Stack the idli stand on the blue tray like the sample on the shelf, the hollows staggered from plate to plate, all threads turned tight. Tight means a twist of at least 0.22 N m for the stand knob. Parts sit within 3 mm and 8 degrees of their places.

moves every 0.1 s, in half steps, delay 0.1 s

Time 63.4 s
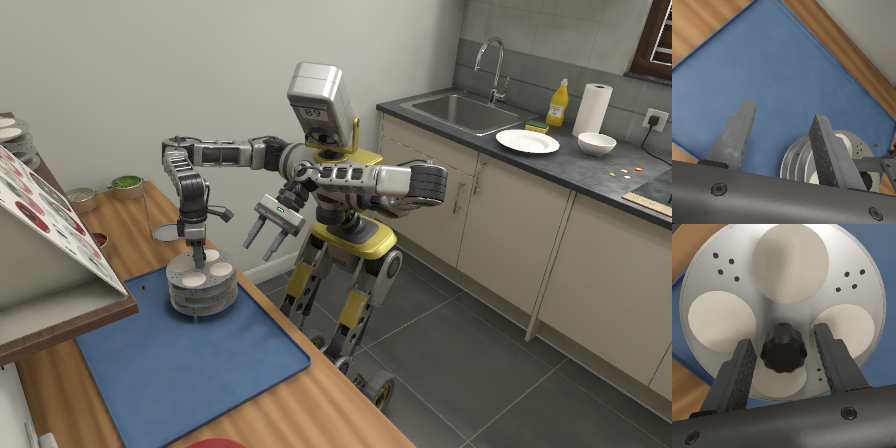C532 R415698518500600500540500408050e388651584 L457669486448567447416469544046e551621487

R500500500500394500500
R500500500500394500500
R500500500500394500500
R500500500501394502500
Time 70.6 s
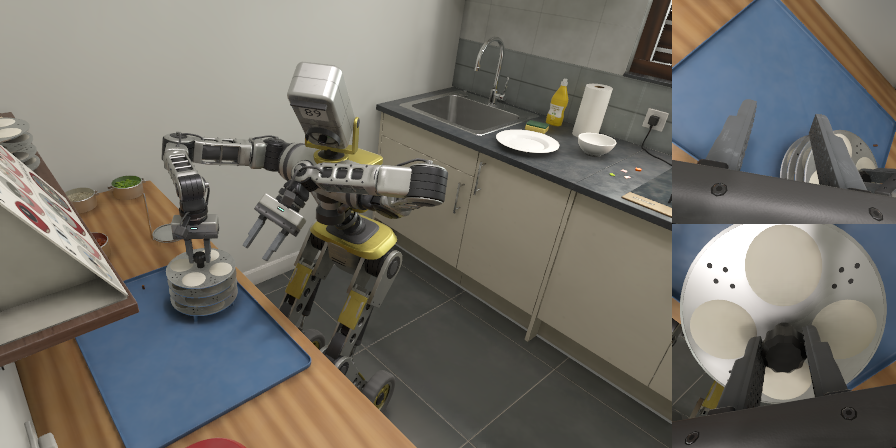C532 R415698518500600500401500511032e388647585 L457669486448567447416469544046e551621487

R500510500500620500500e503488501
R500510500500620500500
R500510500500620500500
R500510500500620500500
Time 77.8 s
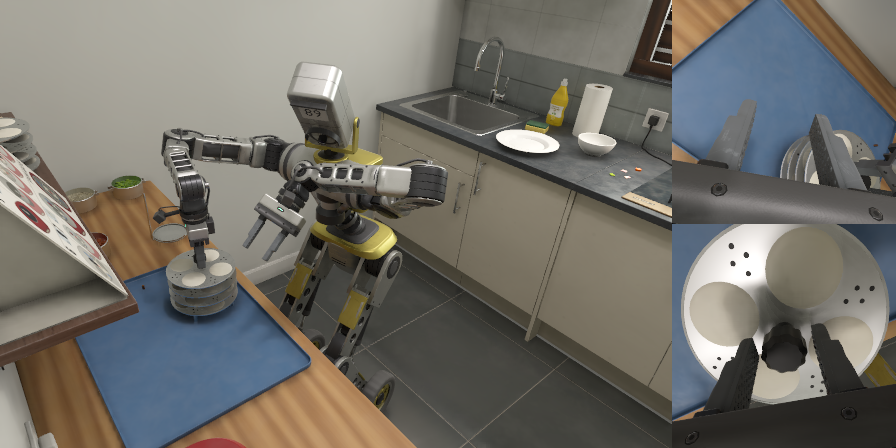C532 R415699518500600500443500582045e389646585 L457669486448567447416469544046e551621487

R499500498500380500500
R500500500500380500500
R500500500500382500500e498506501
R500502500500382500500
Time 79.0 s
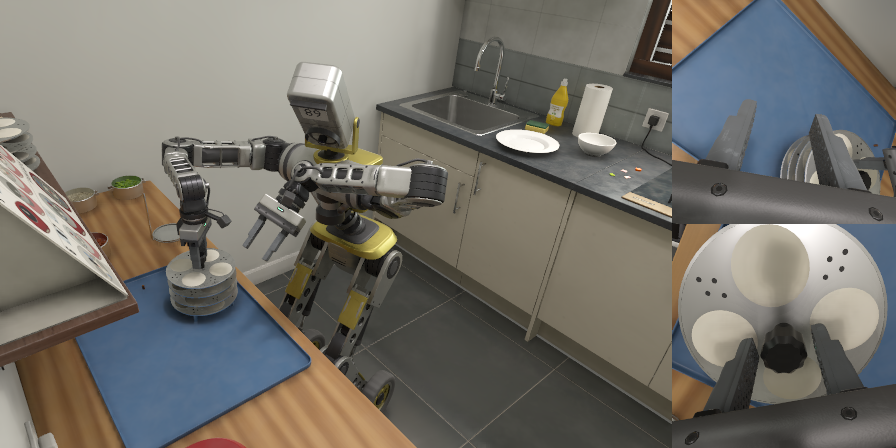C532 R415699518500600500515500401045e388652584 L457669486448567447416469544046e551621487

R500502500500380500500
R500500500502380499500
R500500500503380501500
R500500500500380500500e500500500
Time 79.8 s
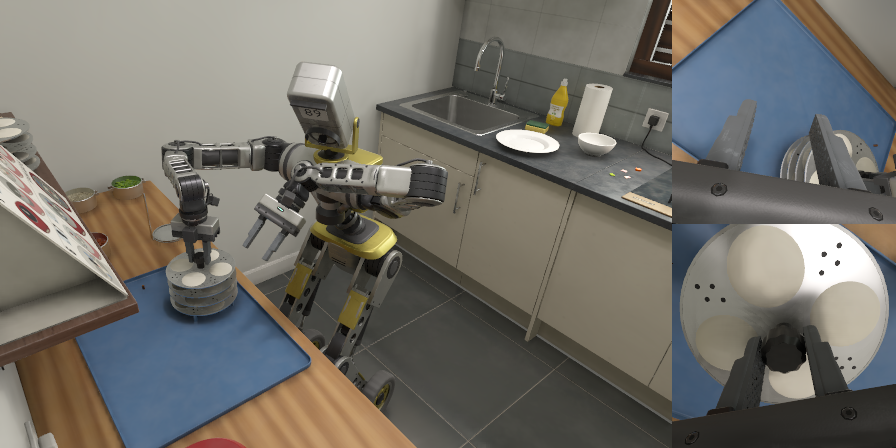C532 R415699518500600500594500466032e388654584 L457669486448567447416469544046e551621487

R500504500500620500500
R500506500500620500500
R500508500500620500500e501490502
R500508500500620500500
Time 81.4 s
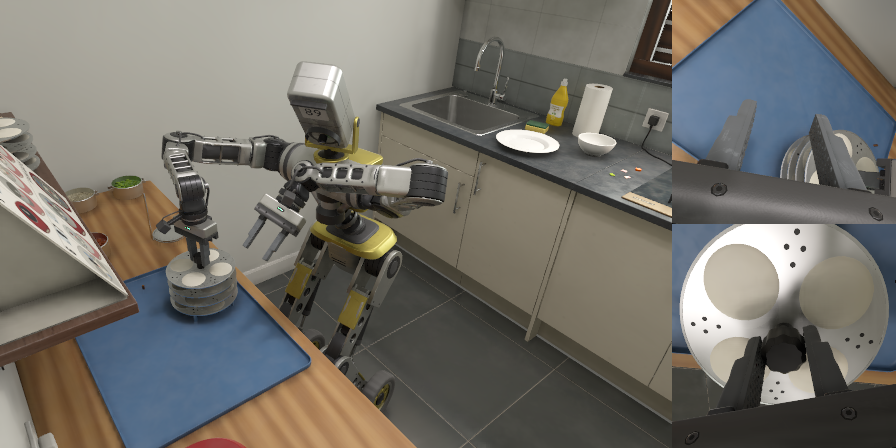C532 R415699518500600500430500571032e388647585 L457669487448567447416469544046e551621487

R500510500500618500500
R500508500500618500500
R500508500500620500500e503484503
R500508500500620500500
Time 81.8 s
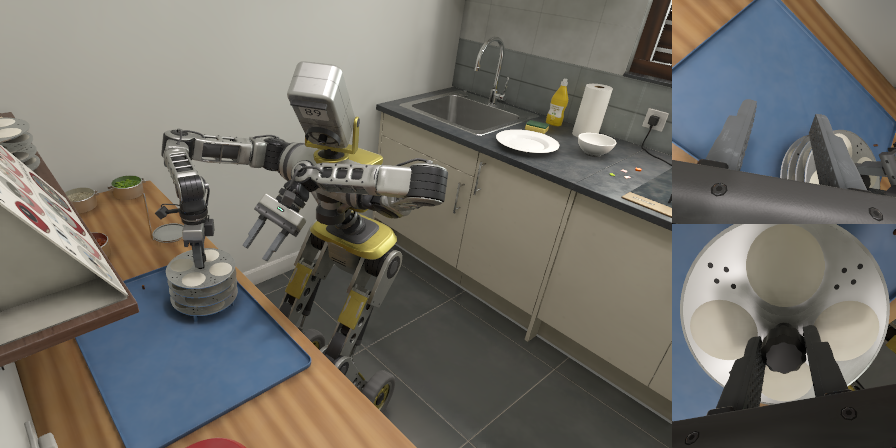C532 R415699518500600500511500599032e389644585 L457669487448567447416469544046e551621487

R500508500500612500500
R500508500500570500500
R500508500500526500500
hold
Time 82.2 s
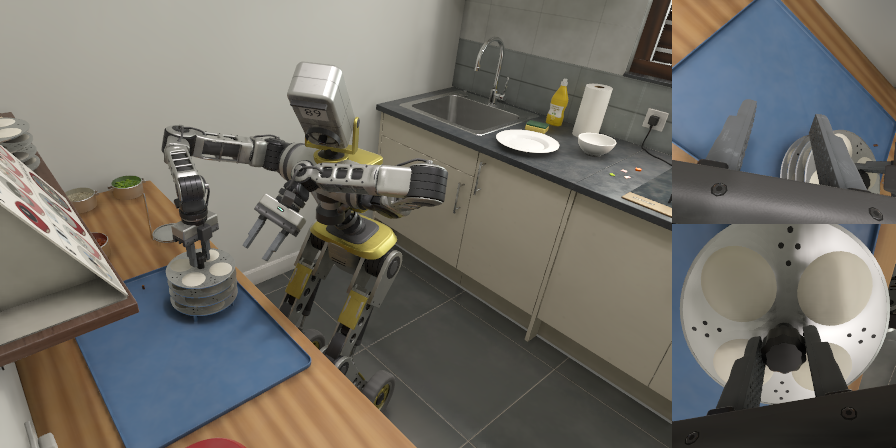C532 R415699518500600500561500579032e389642585 L457669487448567447416469544046e551621487

hold
R500506500500448500513
R500504500500398500500
R500502500500380500500
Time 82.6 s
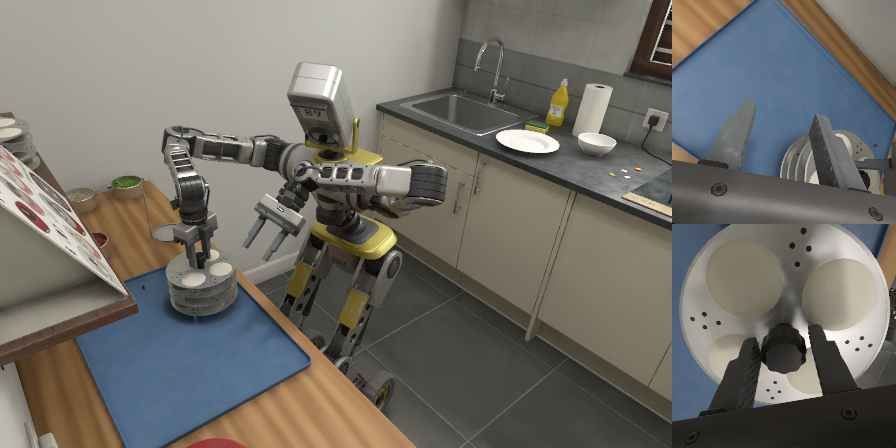C532 R415699518500600500528500596045e389644585 L457669486448567447416469544046e551621487

R500496500500380500500
R500498500500382500500
R499500498500382500500
R500500500500380500500e498506501
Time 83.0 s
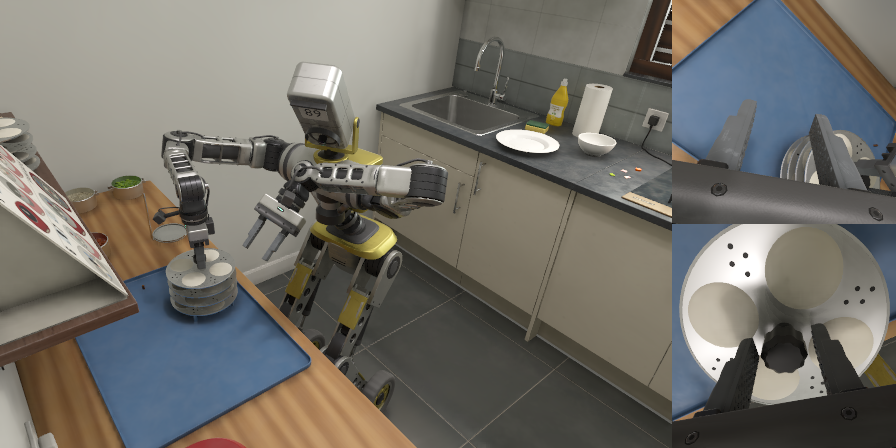C532 R415699518500600500443500582045e388647584 L457669486448567447416469544046e551621487

R500500500500380500500
R500498500498380501500
R500500500500380500500
R500500500500380500500
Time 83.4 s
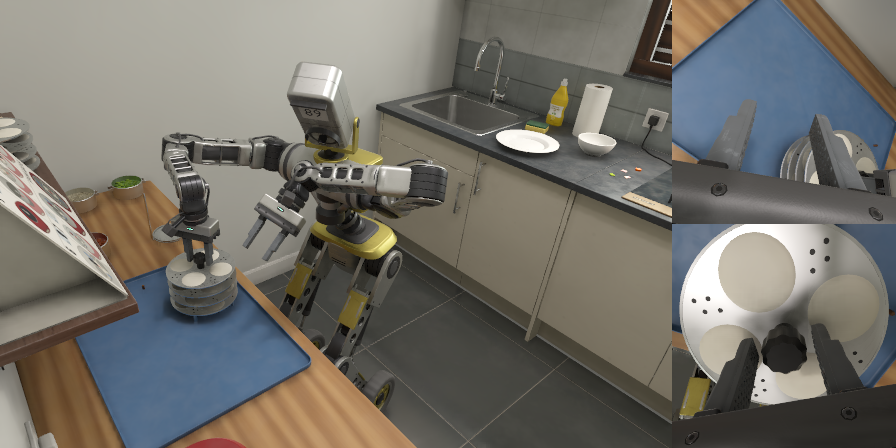C532 R415699518500600500400500506045e388649584 L457669486448567447416469544046e551621487

R500500500500382500500
R500500500500382500500e500502500
R500502500500380500500
R500500500500380500500
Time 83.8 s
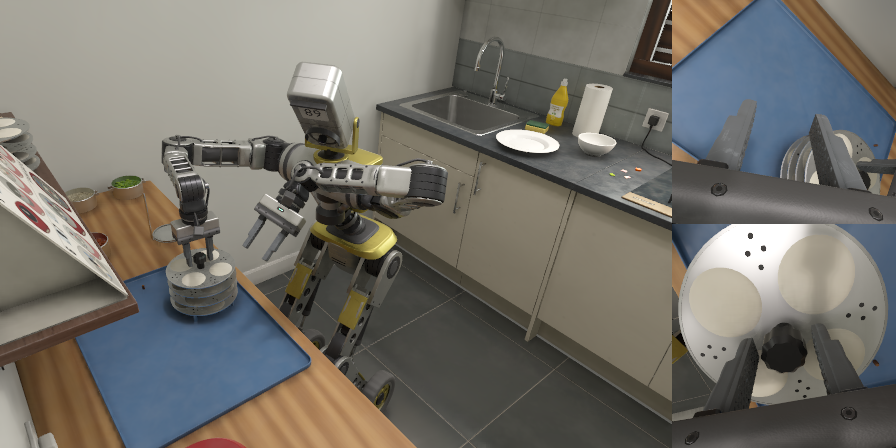C532 R415699518500600500432500426045e388650584 L457669486448567447416469544046e551621487

R500500500500380500500
R500500500500380500500
R500500500501382502500
R500502500501382502500
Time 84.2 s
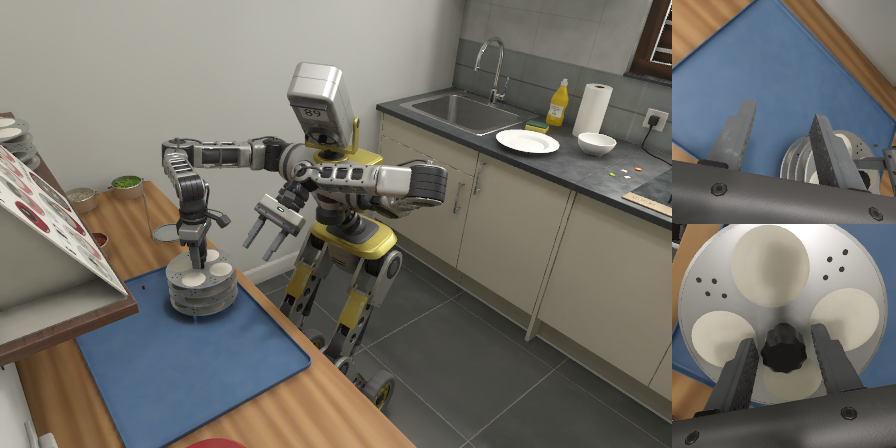C532 R415699518500600500515500401045e388653584 L457669486448567447416469544046e551621487

R500500500500380500500
R500500500502380499500e500500500
R500500500500380500500
R500500500500380500500
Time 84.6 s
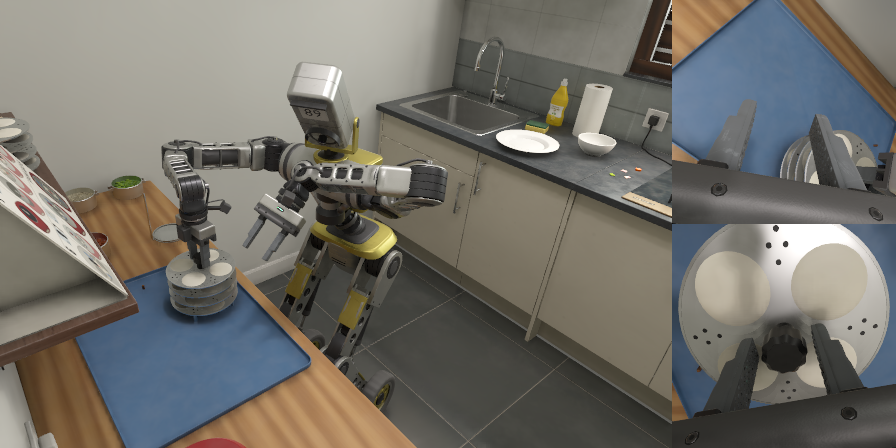C532 R415699518500600500587500450045e388653584 L457669486448567447416469544046e551621487

R500500500500396500477
R500500500500480500500
R500500500500568500500
R500502500500610500500
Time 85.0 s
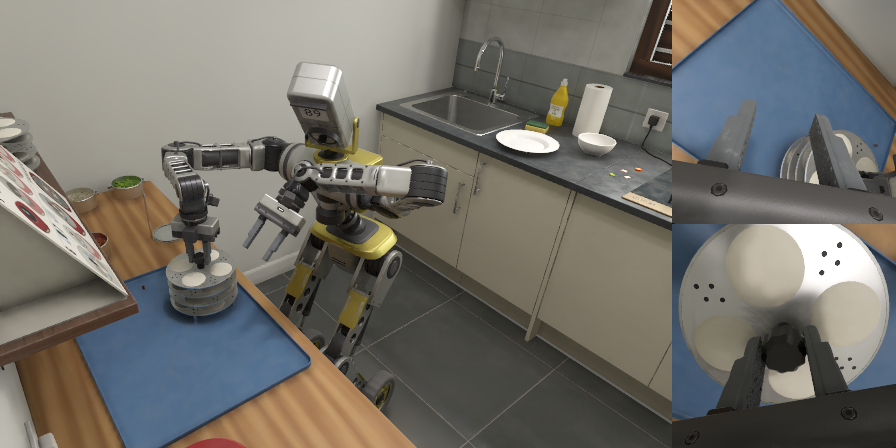C532 R415699518500600500594500467032e387654584 L457669486448567447416469544046e551621487

R500504500500618500500
R500506500500618500500e501490502
R500508500500618500500
R500508500500618500500
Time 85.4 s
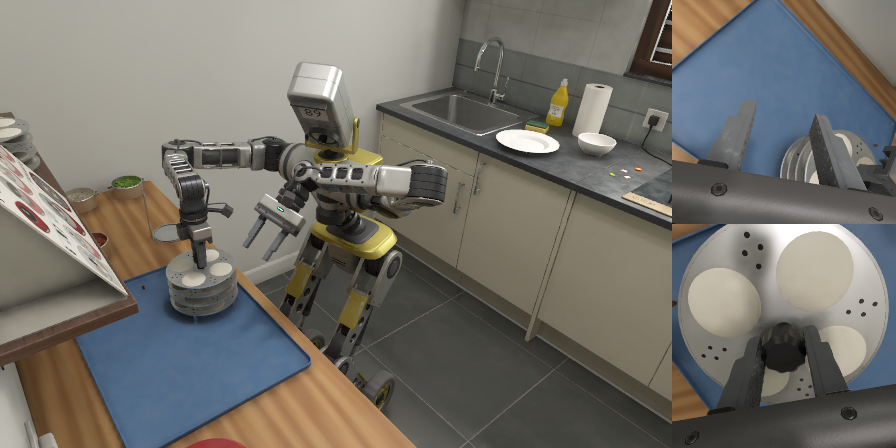C532 R415699518500600500534500406032e388653584 L457669487448567447416469544046e551621487

R500508500500616500500
R500508500500616500500
R500508500500618500500
R500508500500618500500e501490502
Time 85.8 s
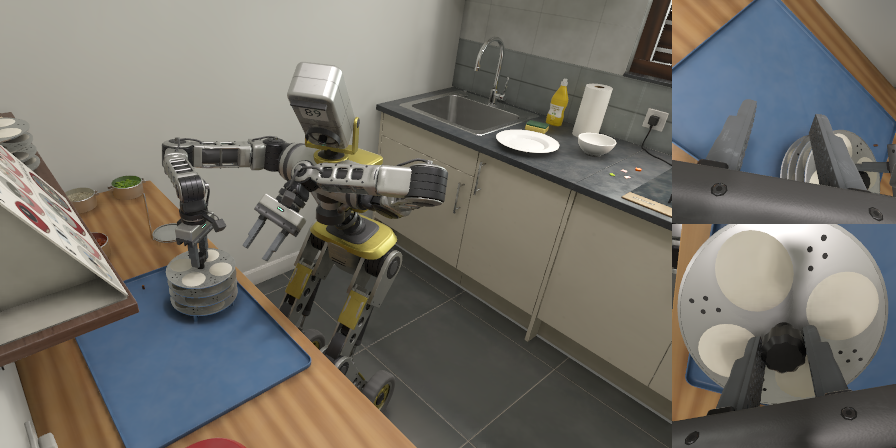C532 R415699518500600500450500414032e388652584 L457669486448567447416469544046e551621487

R500508500500618500500
R500508500500618500500
R500508500498618501500
R500510500498618501500
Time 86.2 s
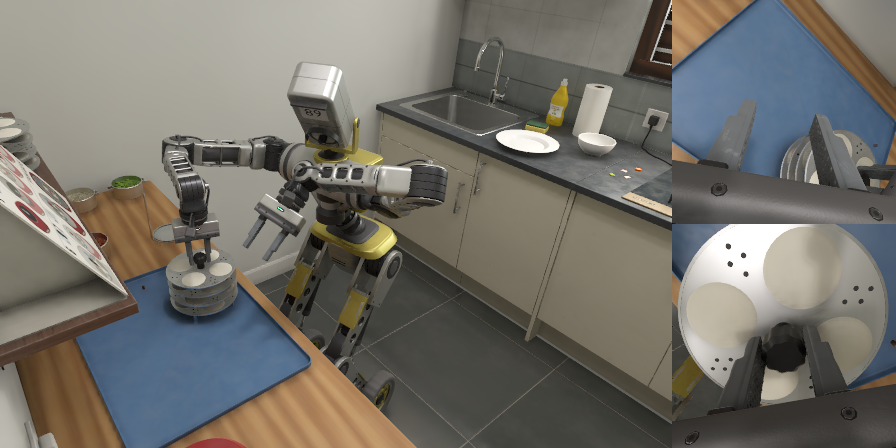C532 R415699518500600500401500484032e388650584 L457669486448567447416469544046e551621487

R499510498498618501500
R499510498500618500500e501492502
R500512500500618500500e503486501
R500512500500618500500e501492502
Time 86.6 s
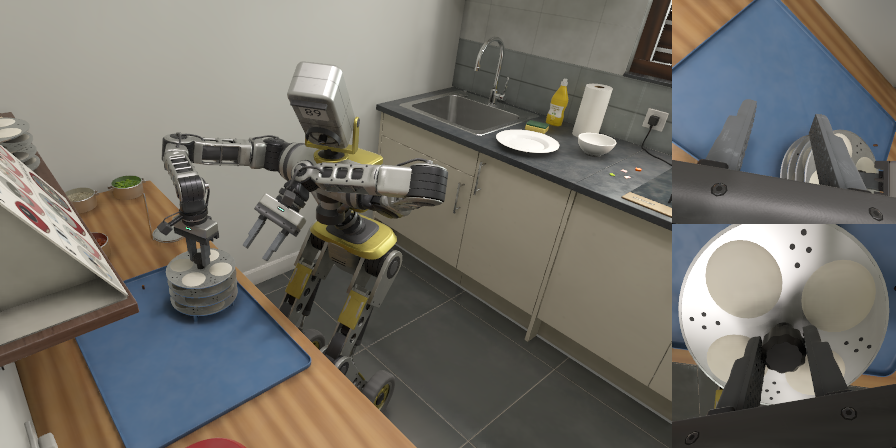C532 R415699518500600500425500566032e388647585 L457669487448567447416469544046e551621487

R500514500500616500500e501494502
R500516500500616500500
R500516500500610500500
R500516500500570500500
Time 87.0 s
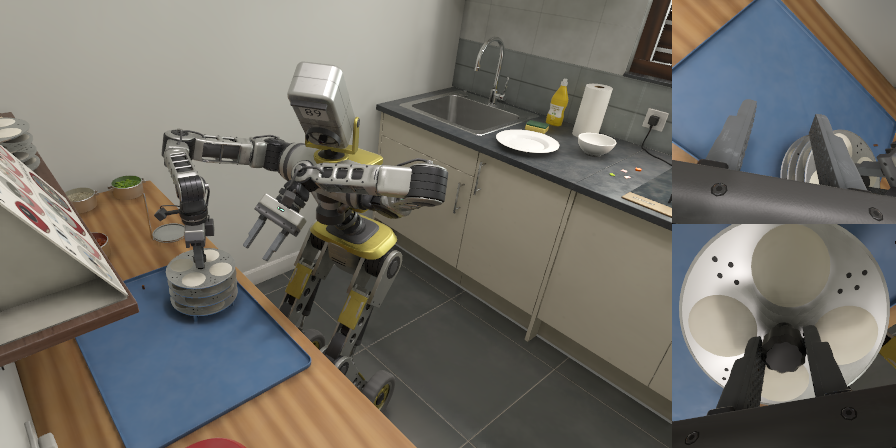C532 R415699518500600500501500600032e389645585 L458669487448567447416469544046e551621487

R500516500500526500500
hold
hold
R500520500500518500500
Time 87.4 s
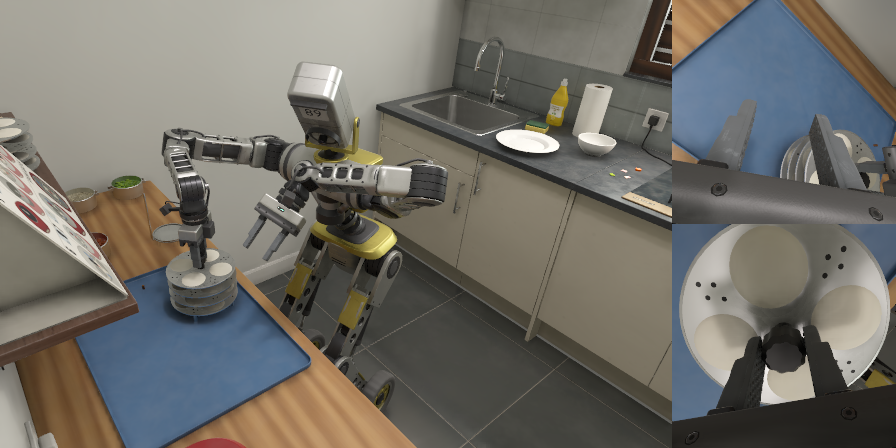C532 R415699518500600500512500599032e389645585 L458669487448567447416469544046e551621487

R500522500500536500500
R500522500500544500500
R500522500500546500500
R500522500500542500500
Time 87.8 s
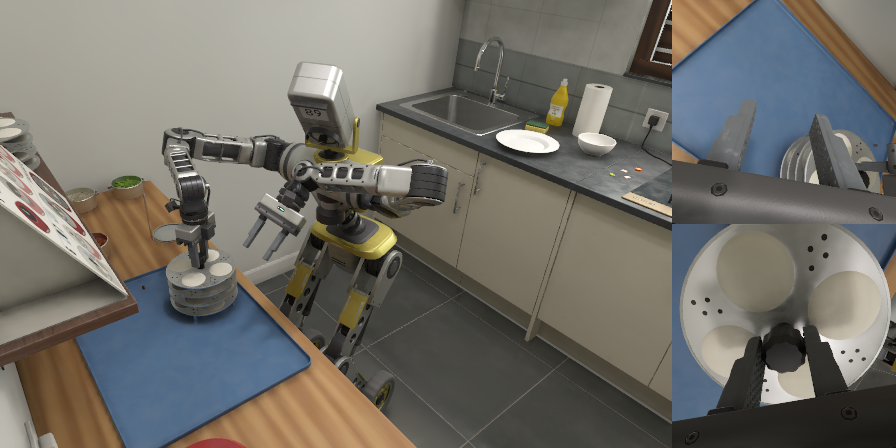C532 R415699518499600499540501592033e389644585 L458669487448567447416469544046e551621487

R500522500502534499500
R498520501502520499500
hold
hold
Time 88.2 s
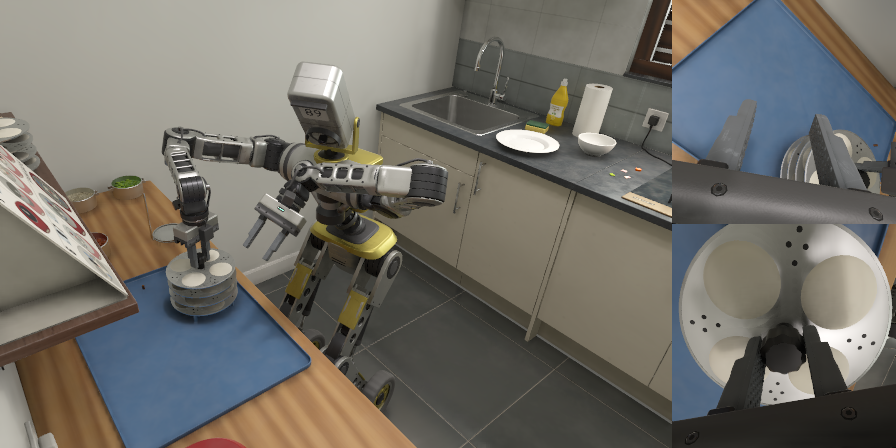C532 R415699518499600499553501585032e389644585 L458669487448567447416469544046e551621487

R498520501501516497500
R498520501501528497500
R498518501500530500500
R498518501500524500500
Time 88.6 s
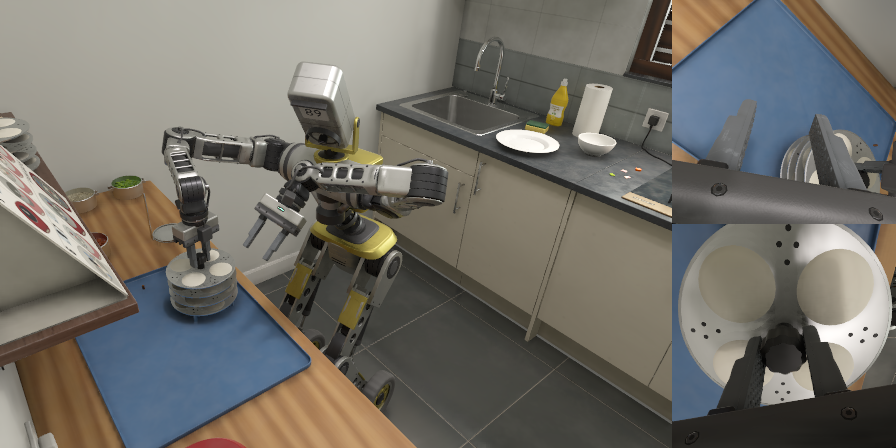C532 R415700518500600499564501577032e389644585 L458669487448567447416469544046e551621487

R498518501502516499500
hold
hold
R498508501502500499500
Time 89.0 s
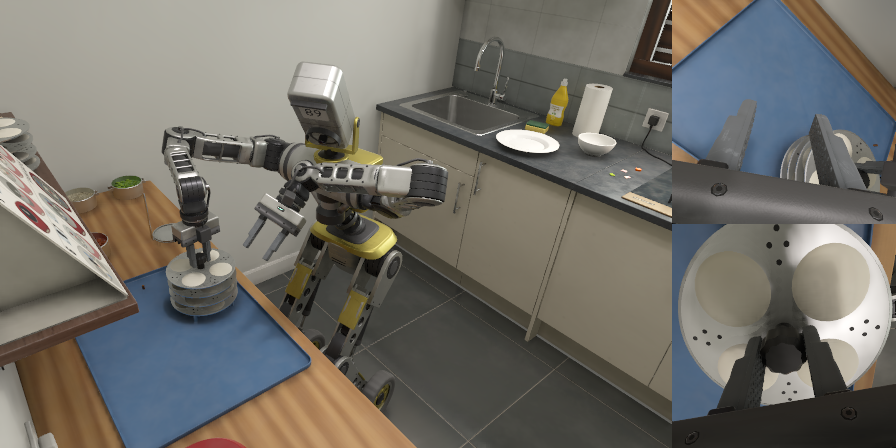C532 R415700518500600499568501573032e389644585 L458669487448567447416469544046e551621487

R498500501502498499528
R498498501
R500498500500498500500
hold
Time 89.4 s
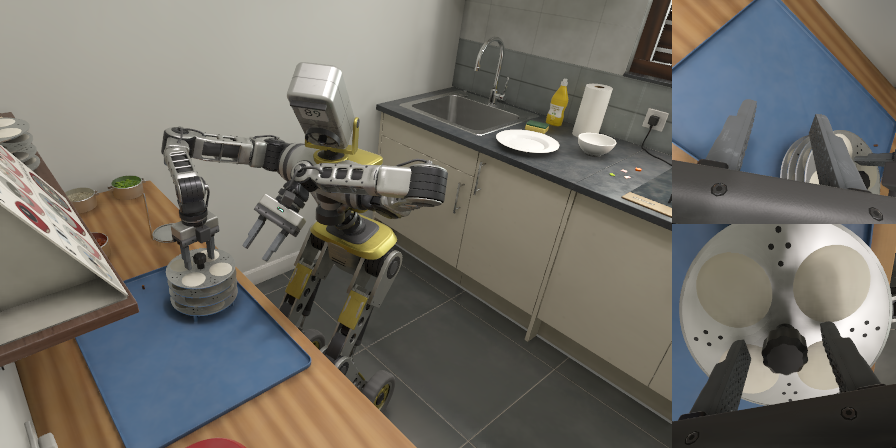C532 R415699518500600500568500574060e389643585 L457669486448567447416469544046e551621487

R500496500
R500474500
R499448503
R493426514
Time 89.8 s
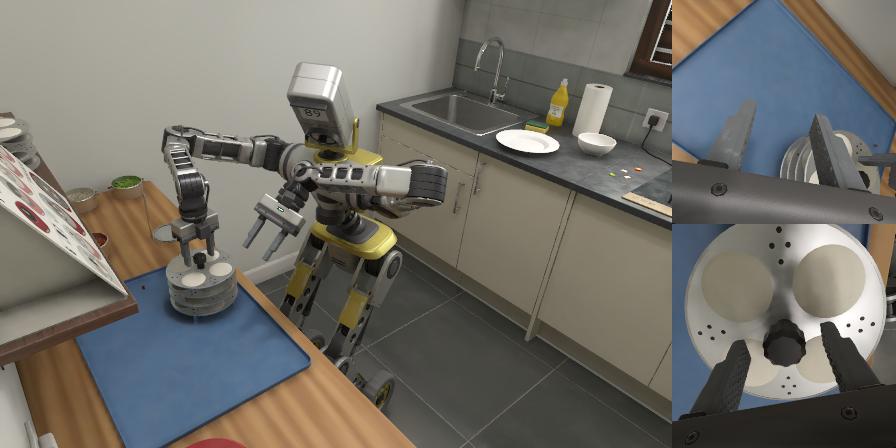C532 R415694518500600500567500574060e390641585 L457669486448567447416469544046e551621487

R484416529
R469434555
R459458576
R453474588
